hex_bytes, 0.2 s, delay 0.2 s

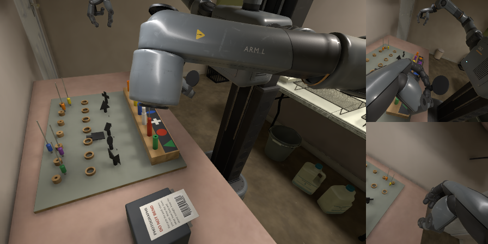R -337 188 918, 0 100 0, -94 0 -33, 35, tips 17 21 124, 26 73 125, 6 72 125, -13 40 67. L 26 227 433, 63 55 55, 71 -13 -69, 0, tips 17 -33 108, 25 -54 109, 6 -44 65, -13 -42 57. Base. Camera 1315, 6 60 79, 100 -10 0

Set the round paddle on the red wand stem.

800800800800800800A3A8008008008008008008008008008008008007CF64D79A7489837D6FFF800800800800800800800800800800800800800800800
